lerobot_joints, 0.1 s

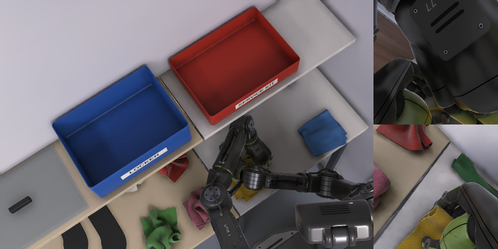R joints 27 2 -50 105 -4 -95 46, 442 31 26, 0 0 -100, 100 8 0, 34, tips 15 23 124, 21 71 126, 4 71 125, -12 72 121, -27 73 109. L joints 72 -8 -86 48 99 -97 -118, 435 -66 28, 12 1 -99, 99 9 12, 34, tips 15 -22 124, 21 -71 125, 4 -71 125, -12 -72 121, -28 -74 109. Torso joints 393. Base. Camera -29 321 1932, 36 -13 -92, -55 -83 -10
{"right_j1.pos": 27.0, "right_j2.pos": 2.5, "right_j3.pos": -50.5, "right_j4.pos": 105.5, "right_j5.pos": -4.4, "right_j6.pos": -94.7, "right_j7.pos": 45.8, "right_grip.pos": 35, "right_thumb_x.pos": 15.3, "right_thumb_y.pos": 22.5, "right_thumb_z.pos": 124.3, "right_index_x.pos": 21.1, "right_index_y.pos": 70.8, "right_index_z.pos": 125.6, "right_middle_x.pos": 4.0, "right_middle_y.pos": 71.5, "right_middle_z.pos": 125.1, "right_ring_x.pos": -12.2, "right_ring_y.pos": 71.7, "right_ring_z.pos": 121.5, "right_little_x.pos": -27.0, "right_little_y.pos": 73.3, "right_little_z.pos": 109.2, "left_j1.pos": 72.4, "left_j2.pos": -7.7, "left_j3.pos": -86.4, "left_j4.pos": 48.1, "left_j5.pos": 99.1, "left_j6.pos": -97.2, "left_j7.pos": -118.2, "left_grip.pos": 35, "left_thumb_x.pos": 15.0, "left_thumb_y.pos": -22.4, "left_thumb_z.pos": 124.3, "left_index_x.pos": 20.7, "left_index_y.pos": -71.5, "left_index_z.pos": 125.2, "left_middle_x.pos": 3.9, "left_middle_y.pos": -70.9, "left_middle_z.pos": 125.2, "left_ring_x.pos": -12.3, "left_ring_y.pos": -71.7, "left_ring_z.pos": 121.4, "left_little_x.pos": -27.9, "left_little_y.pos": -73.5, "left_little_z.pos": 109.3, "t1.pos": 393.3, "forward.pos": 0.0, "left.pos": 0.0, "turn_left.pos": 0.0}

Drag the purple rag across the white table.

{"right_j1.pos": 27.4, "right_j2.pos": 2.3, "right_j3.pos": -50.2, "right_j4.pos": 105.4, "right_j5.pos": -4.1, "right_j6.pos": -95.0, "right_j7.pos": 45.6, "right_grip.pos": 35, "right_thumb_x.pos": 15.2, "right_thumb_y.pos": 22.7, "right_thumb_z.pos": 124.3, "right_index_x.pos": 21.1, "right_index_y.pos": 70.7, "right_index_z.pos": 125.7, "right_middle_x.pos": 3.5, "right_middle_y.pos": 71.8, "right_middle_z.pos": 124.4, "right_ring_x.pos": -12.1, "right_ring_y.pos": 71.8, "right_ring_z.pos": 121.4, "right_little_x.pos": -27.1, "right_little_y.pos": 73.4, "right_little_z.pos": 109.2, "left_j1.pos": 72.7, "left_j2.pos": -7.8, "left_j3.pos": -86.3, "left_j4.pos": 47.7, "left_j5.pos": 99.2, "left_j6.pos": -97.6, "left_j7.pos": -118.4, "left_grip.pos": 35, "left_thumb_x.pos": 14.9, "left_thumb_y.pos": -22.5, "left_thumb_z.pos": 124.3, "left_index_x.pos": 20.7, "left_index_y.pos": -71.5, "left_index_z.pos": 125.2, "left_middle_x.pos": 4.2, "left_middle_y.pos": -71.1, "left_middle_z.pos": 125.7, "left_ring_x.pos": -12.2, "left_ring_y.pos": -71.0, "left_ring_z.pos": 121.3, "left_little_x.pos": -27.9, "left_little_y.pos": -73.7, "left_little_z.pos": 109.3, "t1.pos": 393.3, "forward.pos": 0.0, "left.pos": 0.0, "turn_left.pos": 0.0}
